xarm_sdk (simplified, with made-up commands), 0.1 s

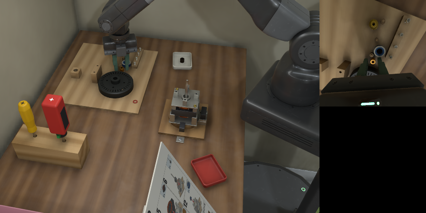R 622 151 827, 1 1 -100, -67 -75 -1, 28. Camera -86 896 1633, 42 -58 -70, -81 -59 1
arm.set_servo_cartesian([622.2, 150.9, 827.5, -179.3, 0.0, -41.8])
arm.set_gripper_position(215)

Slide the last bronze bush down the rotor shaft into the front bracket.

arm.set_servo_cartesian([622.0, 151.4, 827.6, -179.3, 0.0, -41.8])
arm.set_gripper_position(84)
